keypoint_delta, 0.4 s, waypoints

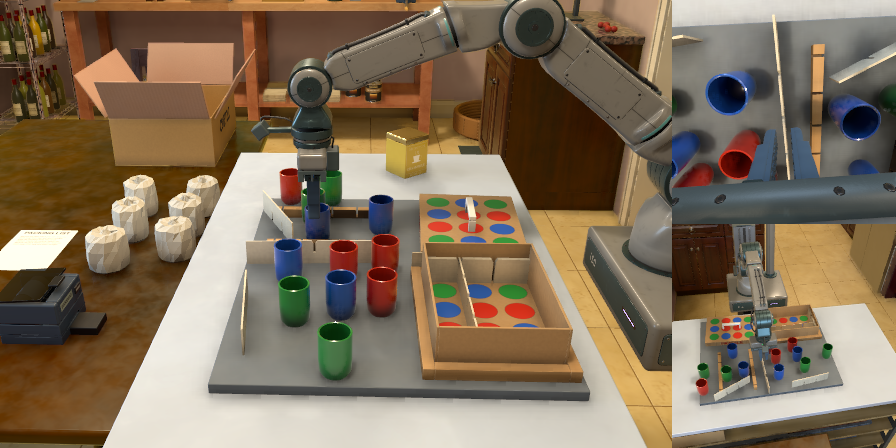R -41 509 1122, 0 100 -1, -1 1 100, 14. Base. Camera 632, 0 43 90, 100 0 0

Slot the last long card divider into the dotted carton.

R500571499499500501499500501 B500500500
